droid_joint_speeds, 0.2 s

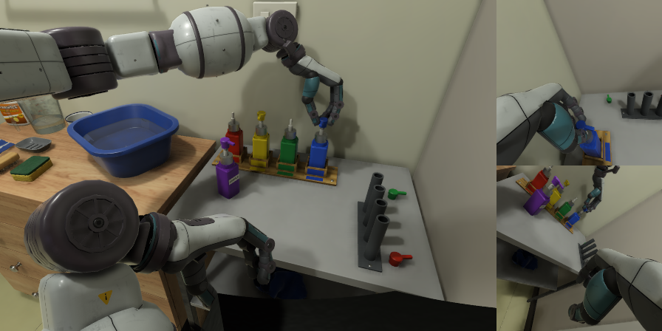R joints 16 -4 -52 138 -67 -115 19, 376 -18 911, 0 -39 -92, 95 -29 13, 50, tips 22 23 154, 30 93 155, 6 93 154. L joints 98 24 -74 65 95 -60 -15, 878 -13 978, -17 -14 -97, -60 80 -1, 7, tips 23 -42 152, 34 -76 155, 7 -62 151. Torso joints 479. Base. Camera 163 -146 1306, 74 37 -57, 44 -90 -2

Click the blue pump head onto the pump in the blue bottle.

[0.00, 0.00, 0.00, 0.00, 0.00, 0.00, 0.00, 0.58, 0.000, 0.000, 0.000, 0.000, 0.000, 0.000, 0.000, 0.000, 0.000, 0.01, 0.00, 0.00, 0.00, 0.00, -0.01, 0.00, 1.00, 0.000, 0.000, 0.000, 0.000, 0.000, 0.000, 0.000, 0.000, 0.000, 0.000, 0.000, 0.000, 0.00]
